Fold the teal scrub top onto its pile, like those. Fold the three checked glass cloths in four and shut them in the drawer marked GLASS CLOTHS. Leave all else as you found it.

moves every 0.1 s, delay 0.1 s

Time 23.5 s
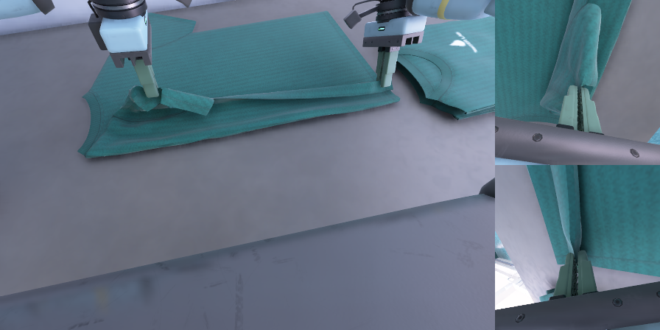C563 R582591353513583446479556580004e599532312 L460568326495599489524490404003e405516281 E488563

L505478479505500502500
L506482478506500502500
L506486477505500501500
L507491474503500500500
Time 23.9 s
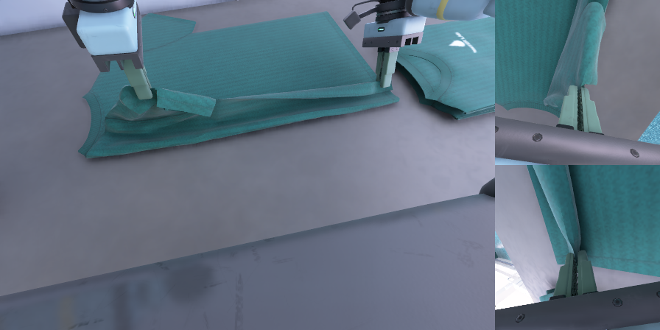C563 R582591353513583446479556580004e598532312 L462561317493600497525499403003e401510277 E488563

L507495472e494492493
L508497470e497490494
L508498471
L505499482
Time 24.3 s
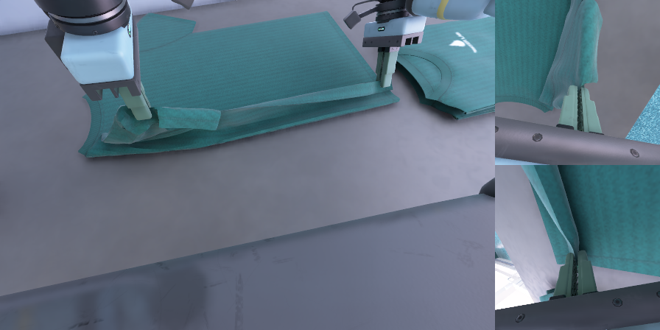C563 R582591354513583446479556580004e598532312 L465559304493600499525501403003e399506275 E488563

hold
L500500500
hold
hold
